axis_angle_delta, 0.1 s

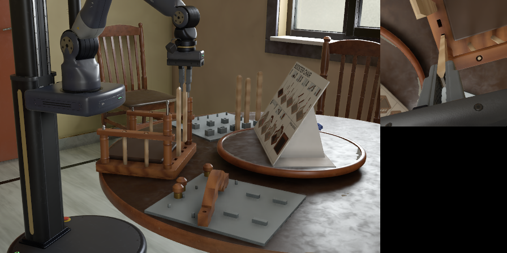R 537 -108 234, 0 0 -100, -99 -14 0, 9. Base. Camera 1131 -1525 535, -36 89 -27, 93 38 1

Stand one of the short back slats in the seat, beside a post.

position: 0.0 0.0 -0.2; gripper: 0.0
base: 0.0 0.0 0.0
